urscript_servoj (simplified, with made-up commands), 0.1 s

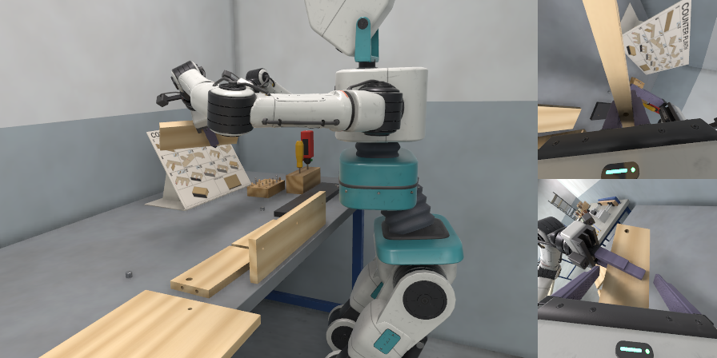R joints 71 48 -52 114 -85 59 -132, 489 -33 294, 31 79 -53, 35 -61 -71, 126. L joints 92 33 -79 90 -63 61 -104, 503 -33 266, 4 -75 -67, 37 -61 70, 18. Torso joints 313. Base. Camera 90 1186 420, 20 -96 -21, -98 -20 -3
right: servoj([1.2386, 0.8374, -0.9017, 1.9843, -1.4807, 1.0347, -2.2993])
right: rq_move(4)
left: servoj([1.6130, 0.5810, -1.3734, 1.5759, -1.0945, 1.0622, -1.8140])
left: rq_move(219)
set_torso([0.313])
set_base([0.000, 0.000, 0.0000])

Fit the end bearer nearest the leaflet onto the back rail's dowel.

right: servoj([1.2543, 0.8437, -0.8840, 1.9597, -1.4464, 1.0593, -2.3227])
left: servoj([1.6157, 0.5814, -1.3732, 1.5774, -1.0957, 1.0621, -1.8130])
left: rq_move(255)
